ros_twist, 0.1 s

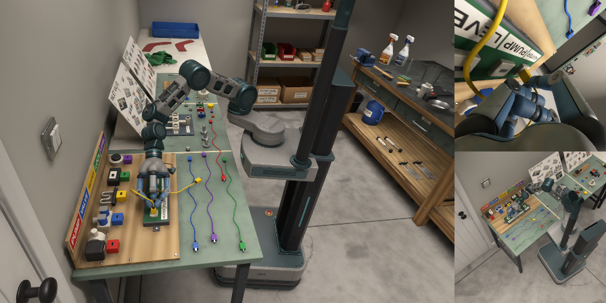R 492 405 77, -12 81 -57, -13 55 82, 0, tips 0 21 129, 10 0 155, 0 -19 96, -9 0 155. Base. Camera 291 1101 834, -4 -80 -59, -100 -1 8

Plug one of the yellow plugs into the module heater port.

twist: {linear: {x: 0.000, y: 0.000, z: 0.000}, angular: {x: -0.02, y: 0.02, z: 0.01}}
gripper: {position: 0.000}
thumb: {thumb_x: 0.000, thumb_y: 0.000, thumb_z: 0.000}
index: {index_x: 0.000, index_y: 0.000, index_z: 0.000}
middle: {middle_x: 0.000, middle_y: 0.000, middle_z: 0.000}
ring: {ring_x: 0.000, ring_y: 0.000, ring_z: 0.000}
cmd_vel: {linear: {x: 0.000, y: 0.000}, angular: {z: 0.00}}
